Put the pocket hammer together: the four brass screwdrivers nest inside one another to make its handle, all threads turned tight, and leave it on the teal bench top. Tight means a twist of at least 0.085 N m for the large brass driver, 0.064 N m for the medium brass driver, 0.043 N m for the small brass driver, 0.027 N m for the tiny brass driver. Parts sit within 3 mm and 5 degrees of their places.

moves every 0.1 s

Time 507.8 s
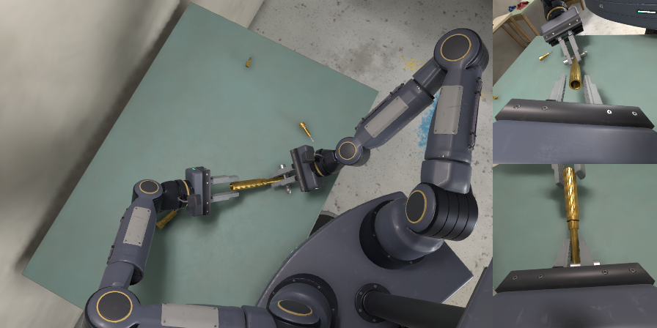C577 R516795304420556480477500597014e614722358 L493782299587545521499543410031e440707225

L501499499453476489500e509483515
L501499499453475488500
L501500499453475488500
L501499499452475489500
L501499500451475489500
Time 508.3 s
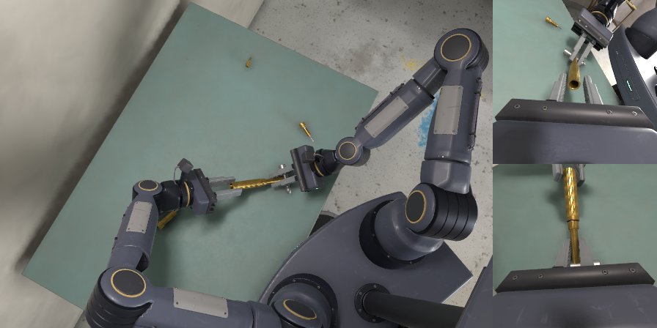C577 R516795304420556480477500597014e614722358 L493782299587545521542455421031e446697233

L500499500453475488500
L500500499452475488500e509491516
L501500499453476489500
L501500499452475489500
L501499499452475488500
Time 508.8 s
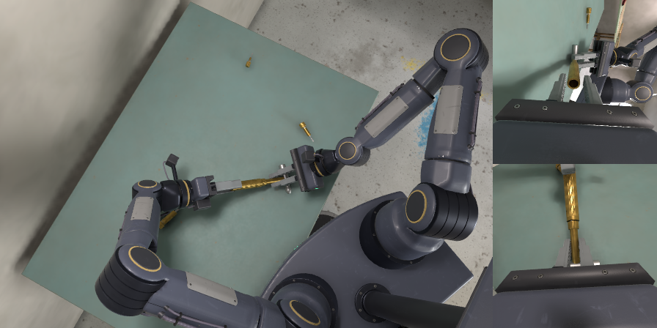C577 R516795304420556480477500597014e614722358 L493782299587545521542411518031e452691242

L501499499455477489500
L501500499471485493500
L500500499490494498500
hold
L501499499500500500470
hold
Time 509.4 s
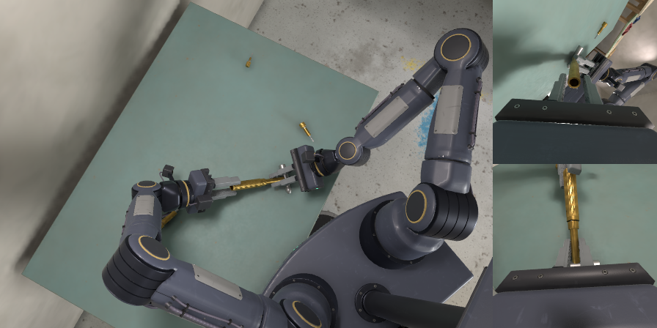C577 R516795304420556480477500597014e614722358 L493782299587545521528421555031e455689247

hold
hold
L501499500
hold
hold
hold
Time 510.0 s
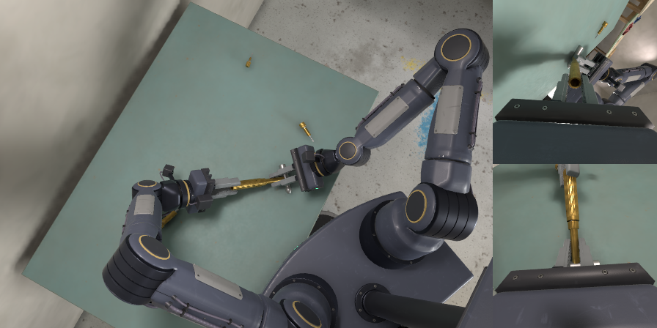C577 R516795304419556481477500597014e615722358 L493782299587545521528421555022e455689247

L501499500521511505500
L501499500541521510500e488509485
L500499499548524511500
L500499499547524511500
L501499500548525511500
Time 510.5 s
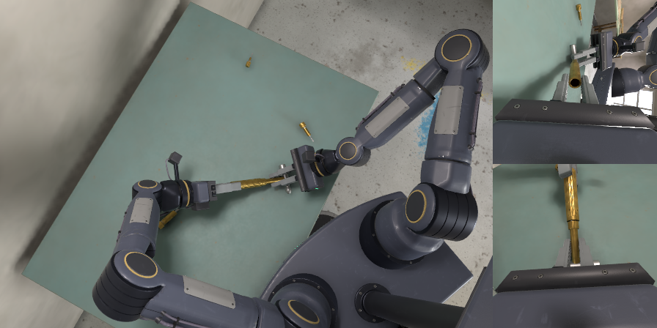C577 R516795304419555481477500597014e615723358 L493782299587546521550417476022e451692240

L501499500548525511500
L501499499549525511500e486516482
L501499499548525511500
L501499499548525511500
L501499500548525511500
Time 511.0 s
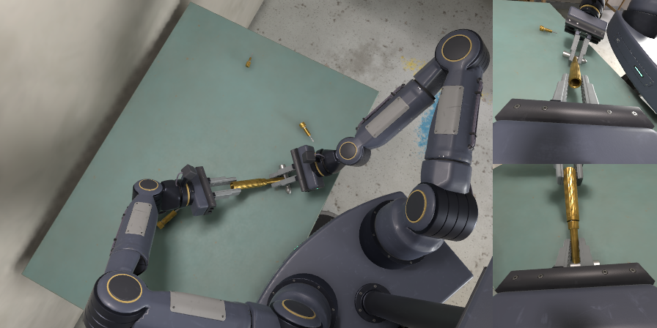C577 R516795304419555480477500597014e615723358 L493782299587546520530485406022e444699232

L501499500548525511500
L501499500549525511500e489522482
L501499499549525511500
L501499499549525511500
L501499500549525511500
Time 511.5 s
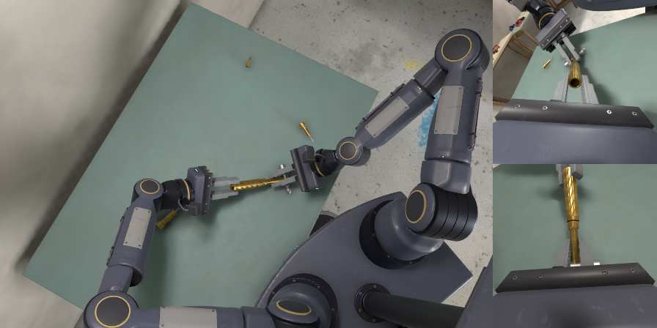C577 R516795304419556480476500597014e615722358 L493782299587546520481568429022e439710223

L501499500549525511500
L501499500548524511500e493529484
L501499499549525511500
L501499499548525511500
L501499499548525511500
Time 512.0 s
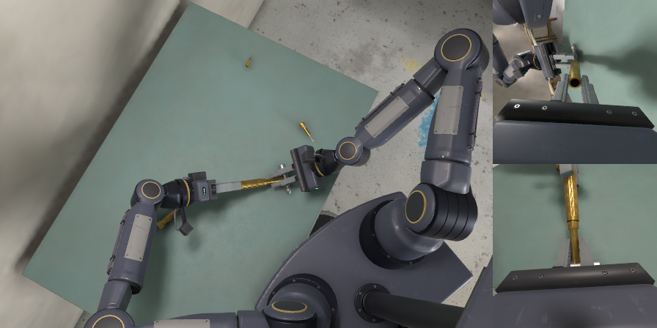C577 R516795304420556480476500597014e615722358 L493782299586546521450584522022e436724215

L501500499548525511500e498533489
L501500499548525511500
L501500500547524511500
L501499500548525512500e503535494
L501499500549525512500
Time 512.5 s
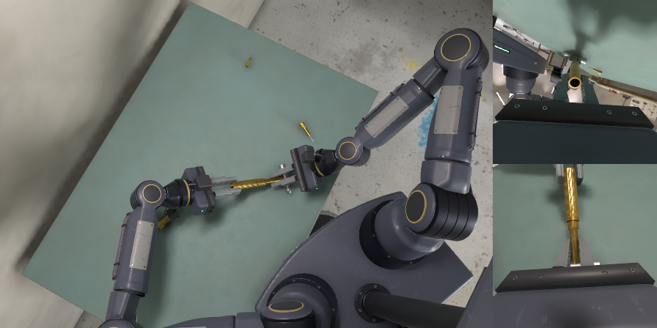C577 R516795304420556481477500597014e615722358 L493782299586546521464527589022e436741210

L501499500549525511500
L501500500549525511500
L501499500548525511500
L501499500549525511500
L501499500548524511500e509532500
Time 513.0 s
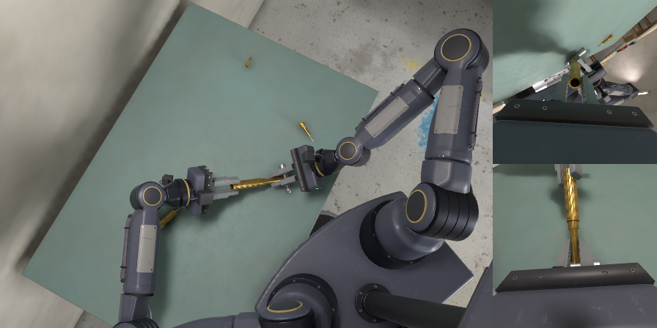C577 R516795305419556481477500597014e615723359 L493782299587546520518434573022e439757209

L501499500548524511500
L501499500545523510510
L501498500528514506509
L501499500511505502500
hold
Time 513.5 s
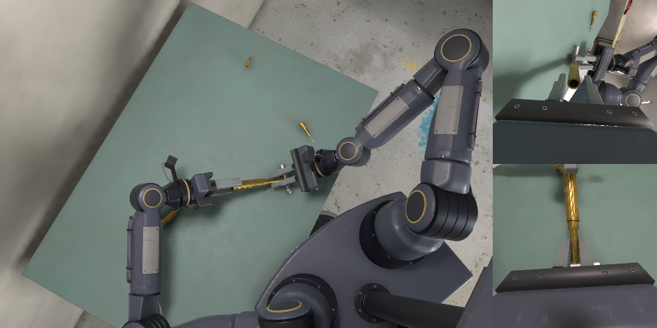C577 R516795304419556480477501597014e615723358 L493782299586546521541412524032e443767209

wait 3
L501499499
hold
hold
L501499499481490495500
L501499499461479490500e493481498
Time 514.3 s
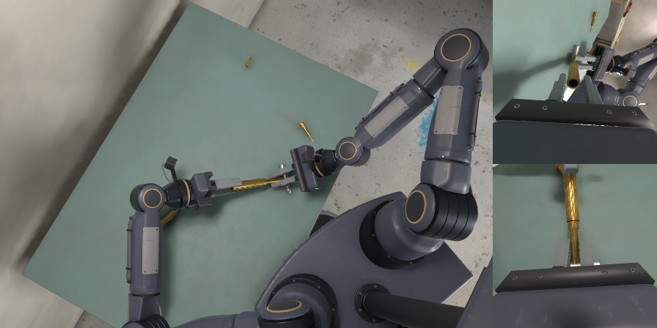C577 R516795304420556480477501597014e614722358 L493782299587545521536414535031e442766209

L501500500452475489500
L501500500452475489500
L500499499452475488500e492473501
L500499499452475488500
L501499499452475489500
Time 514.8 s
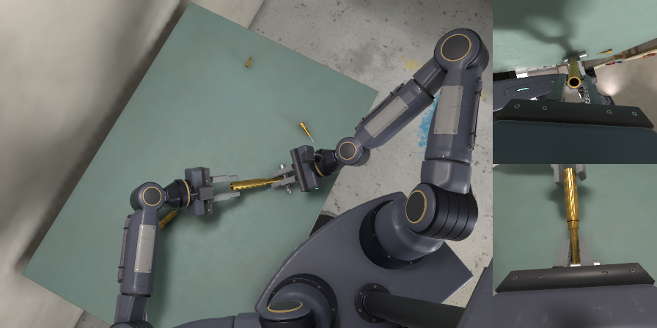C577 R516795304420556480477500597014e614722358 L493782299587545521494467594031e438751208

L501499499453475489500
L501499499452475488500e496472505
L501500500453476488500
L500500500452475488500
L500499499452475489500
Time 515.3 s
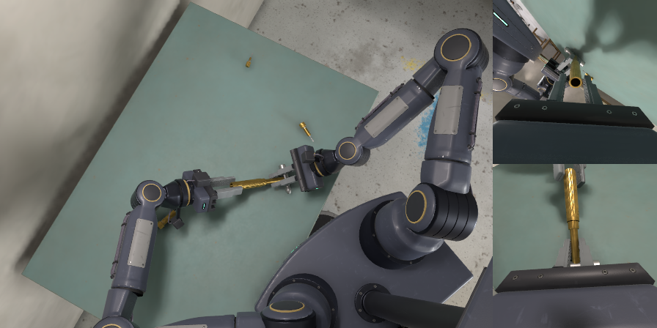C577 R516795304420556480477500597014e614722358 L493782299587545521453561563031e435734212

L501499499452475488500
L501499499453475488500e502473511
L501499499453476489500
L501499499451475488500
L501500500452475488500
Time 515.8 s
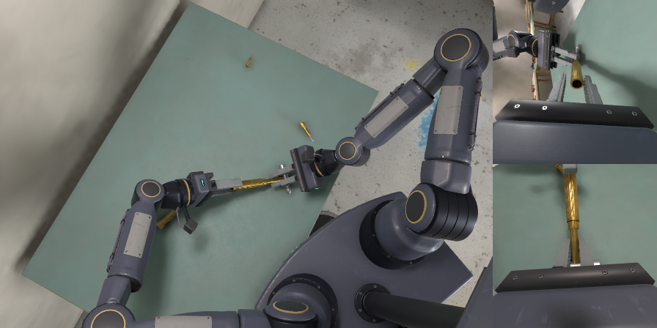C577 R516795304420556480477500597014e614722358 L494782299587545521463587468031e437718218

L500500500452475489500e506477514
L500499499453475489500
L501499499452475488500
L501499499452475488500
L501499499452475488500
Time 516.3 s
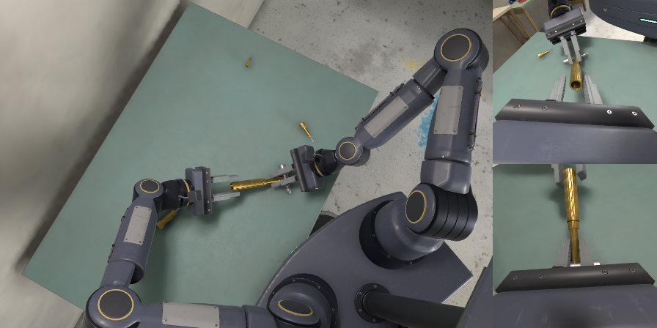C577 R516795304420556480477500597014e614722358 L493782299587545521509527404031e441705226

L501500499452475488500
L501500499452475488500e509486516
L500499500452475489500
L501499499452475489500
L501499499452475488500
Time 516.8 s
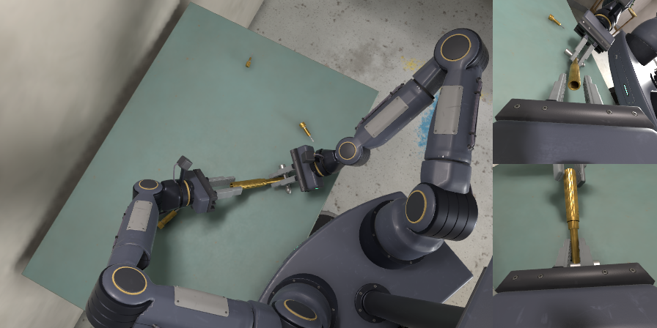C577 R516795304420556480477500597014e614722358 L493782299587545521547441434031e447696235

L501500499451475488500
L500500500452475488500e511491516
L500499500452475489500
L501499499452475488500
L501499499455477489500
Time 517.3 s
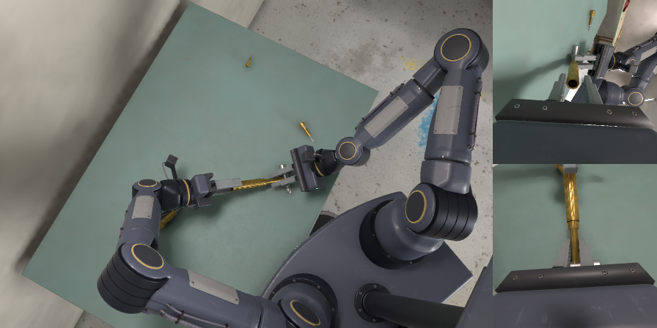C577 R516795304420556480477500597014e614722358 L493782299587545521542411519031e454690244

L501500499472485493500
L501500499490495498500
hold
L500499499500500500469
hold
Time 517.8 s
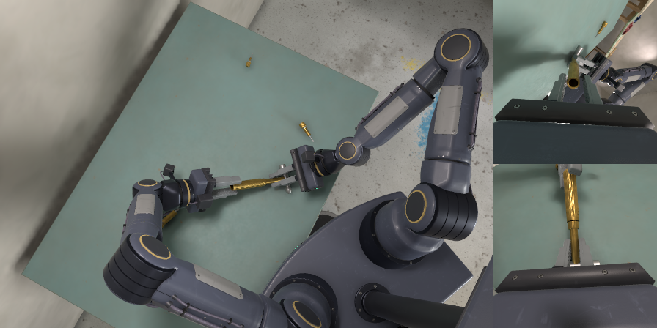C577 R516795304420556480477500597014e614722358 L493782299587545521528421555031e456689247

hold
hold
hold
L501499500501500500500
hold
hold
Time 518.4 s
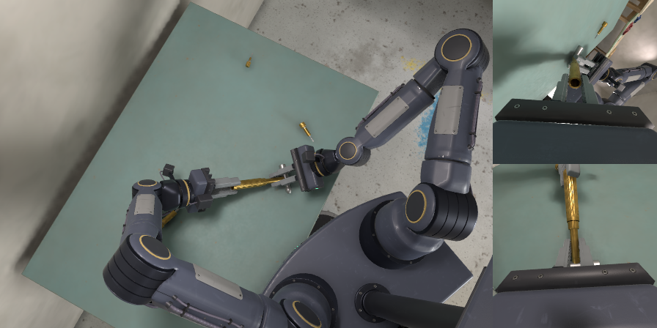C577 R516795304419556481477500597014e615722358 L493782299587545521528421555022e456689247

L501499500520510505500
L501499500540521510500e487509485
L501500499548524511500
L501500499548524511500
L501499499548525511500
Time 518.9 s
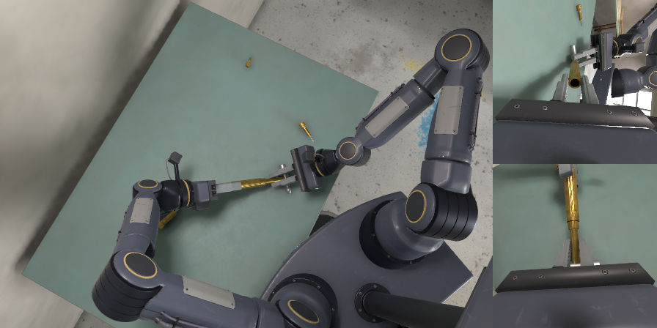C577 R516795304419556481477500597014e615722358 L493782299587545521549414486022e450692240

L501499500549526511500
L501499500549525511500
L501499500548525511500
L501499499548525511500e488517483
L501499499548525511500
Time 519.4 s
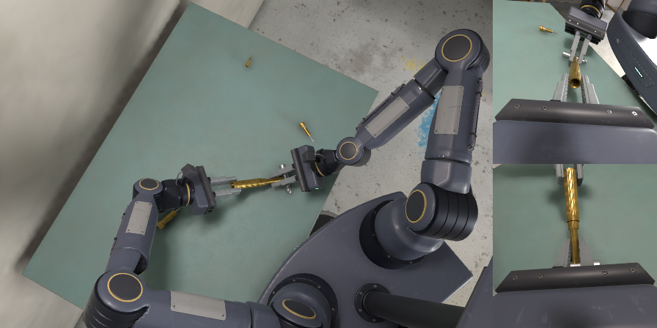C577 R516795304419556480477500597014e615723358 L493782299587545520530484406022e444699232

L501499499549525511500
L501499500549525511500
L501499500548524511500e490522484
L501499500548524511500
L501499500549525511500
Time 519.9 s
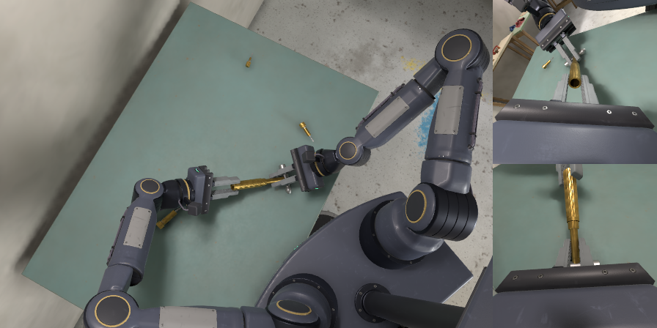C577 R516795304419556480476500597014e615723358 L493782299587546520481568429022e439710223

L501499500548525511500e492528483
L501499499548524511500
L501499499548524511500
L501499500548525511500
L501499500548525511500
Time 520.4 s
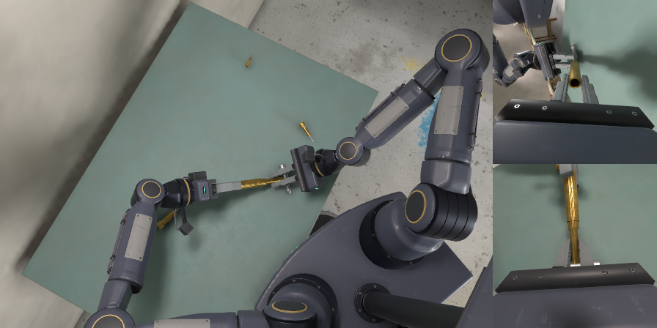C577 R516795304419556480477500597014e615722358 L493782299586546520450584521022e436724215

L501500499549525511500
L501499499549525511500e500535489
L501499499547525511500
L501499500548525511500
L501500500548525511500
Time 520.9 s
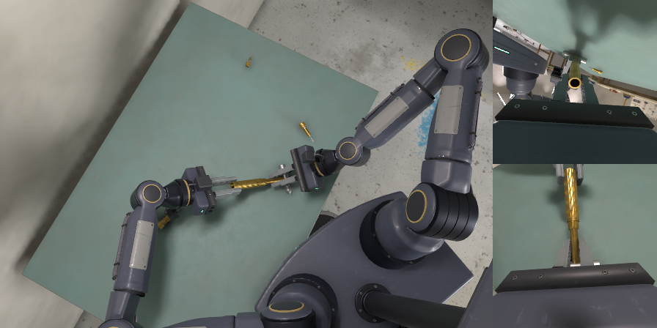C577 R516795304419556480477500597014e615723358 L493782299587546521468518593022e436741210

L501499500548524511500e505534495
L501499500549525512500
L501499500548525511500
L501499500548524511500
L501499500549524511500e510532499
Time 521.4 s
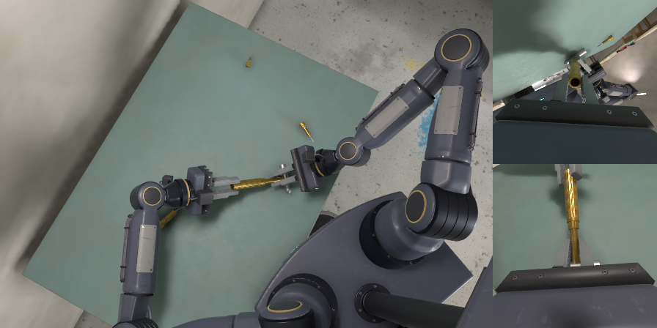C577 R516795304419556481477500597014e615722358 L493782299587546520512442580022e439757209

L501499500550525512500
L501499500546523511500
L501499500530515507500
L502499500511506502500
hold
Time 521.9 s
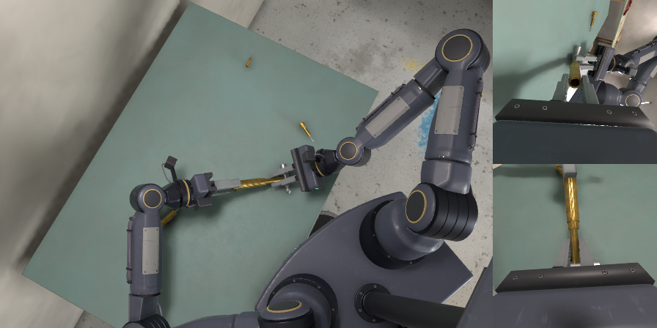C577 R516795304419556481477501597014e615722358 L493782299587545521541412524022e443767209

hold
R500501499501499500520 L502499499
hold
hold
hold
hold
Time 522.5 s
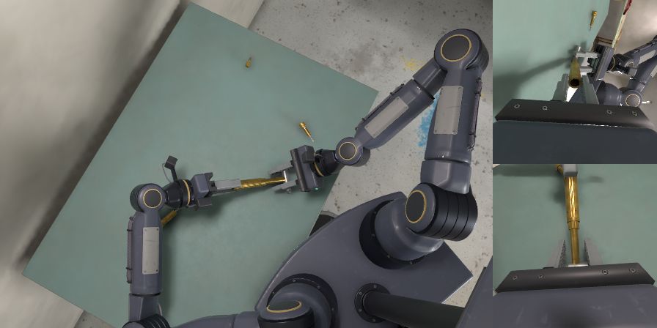C577 R516795304419556481477500597034e615723358 L493782299587545521541412524022e443767209

hold
R500499499
R496497498
R491494497
R482490496
R474486494
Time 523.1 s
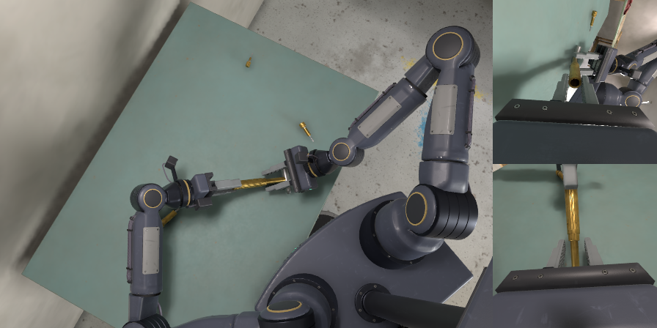C577 R510792303419556481476500597034e609720359 L493782299587545521541412524022e443767209

R471484492
R473484493
R479487494500501500500
R487492496
hold
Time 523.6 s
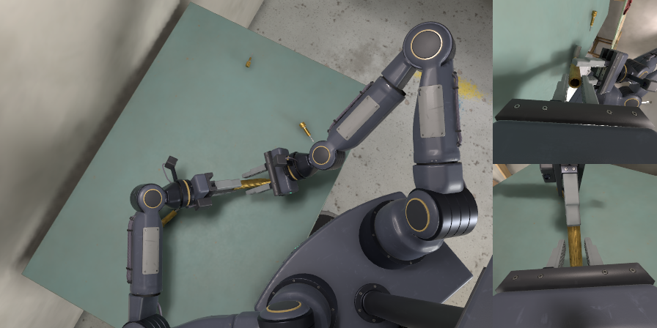C577 R498786300419556481477500597034e594712358 L493782299587545521540412524022e443767209

R499498499
hold
R501499500501500500466
hold
R501500499
hold
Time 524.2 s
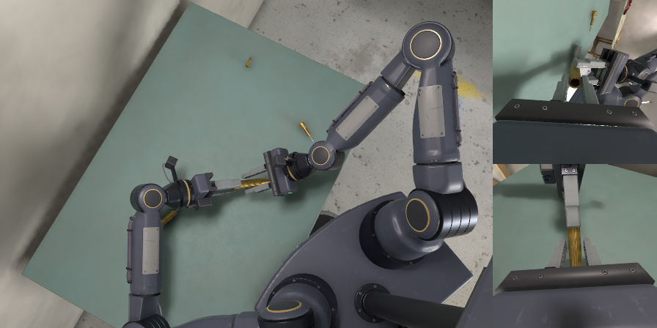C577 R498786300419556482477499597030e593711357 L493782299587545521540412524022e443767209

hold
hold
L501499500500500500510
L501499500500500500509
hold
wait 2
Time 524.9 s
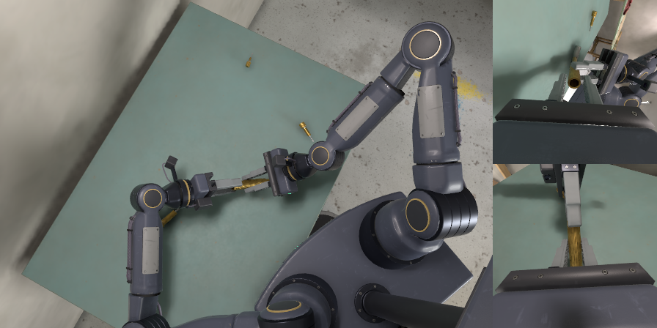C577 R498786300420556481477500597022e593712357 L493782299587545521540412524031e443767209

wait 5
R502499501
hold
hold
hold
L496496498
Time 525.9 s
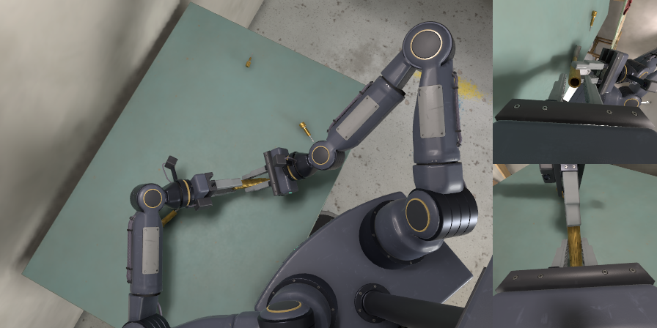C577 R498786300419556482477500597022e593712357 L493782299587545521540412524031e443767209

L490493496e499497498
L480490492495497499500e498493493
L474489489488493498509
L476490487479487497500
L480492488471482496500
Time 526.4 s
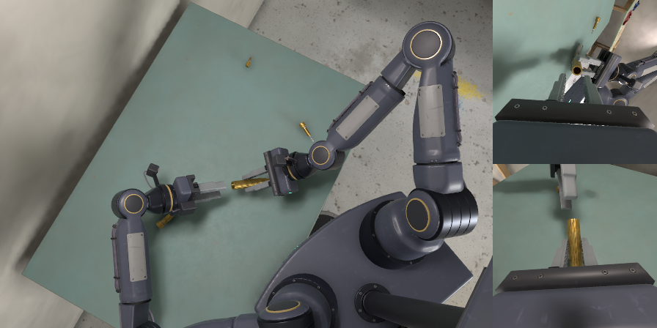C577 R498786300419556482477500597022e593712357 L484778295586546522536415538031e441761204

L485494489468479495500
L487496491467478494500
L489497491467478494500e497476487
L489498491467477493500e498475487
L490498490467476493500e499472487
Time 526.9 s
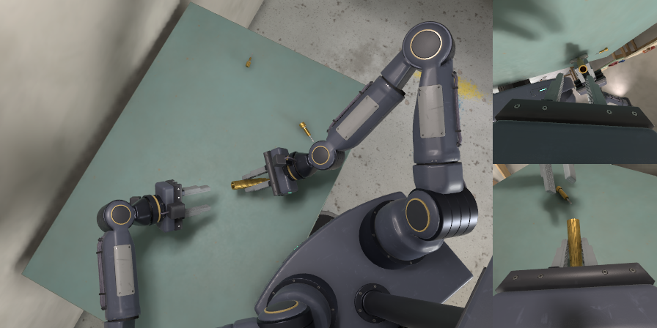C577 R498786300420556482477500597022e593711357 L475776289581552527497458591040e438746196

L490498491468476493500e499469490
L489498491468475492500e500468491
L489499491469475492500e502471490
L490498490470475492500
L490499490470474491500
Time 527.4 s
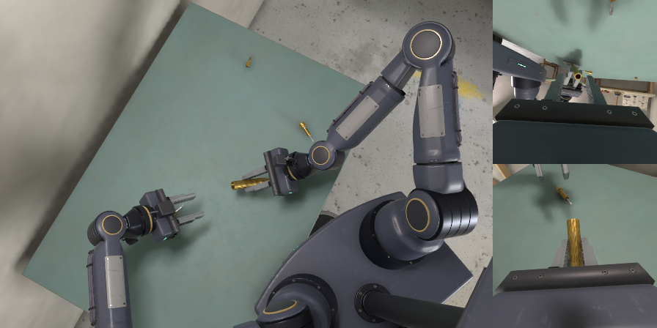C577 R498786300419556482477499597022e593712358 L469775285576558531453516587040e439729190

L489499491470474491500
L489500491471474491500
L489500491471473491500
L489500491472473490500
L489500491472472490500e506478500
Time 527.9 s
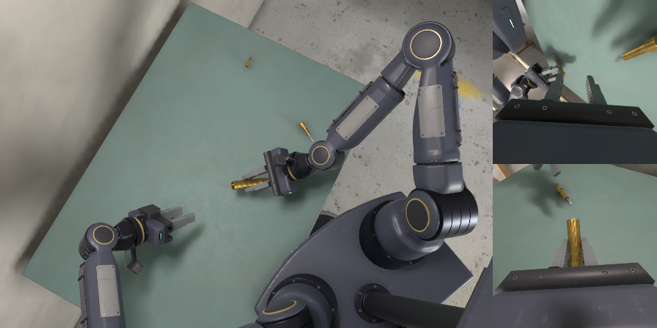C577 R498786300419556482477499597022e593712357 L462775280570563534429562532040e442713188

L489500492473472490500e507478500
L489501491473472489500e507477502
L488501492474471489500e507477504
L488501492474471489500e507478505
L488501492474470489500e507480506
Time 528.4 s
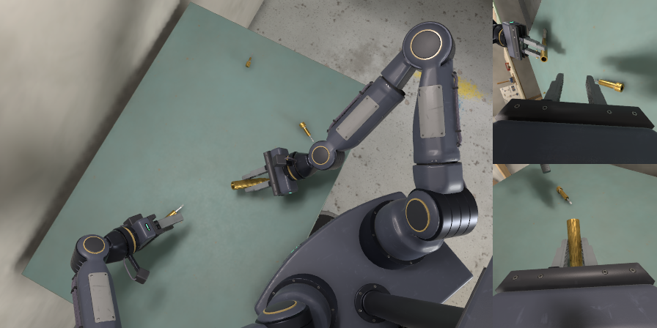C577 R498786300419556482477499597022e593712357 L455776275564567538445574461040e446701189

L488501493475470488500
L488501494476470488500
L487502494477470488500
L487502494477469488500
L487503494478469487500
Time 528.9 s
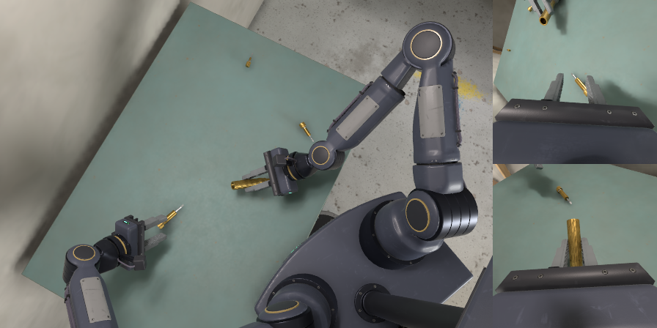C577 R498786300419556482477499597022e593712357 L448777272557571541498551414040e450691193

L487503495478468487500
L485504495479468487500e502494507
L485506495480469487500
L484510496483473488500
L485512499486477491500
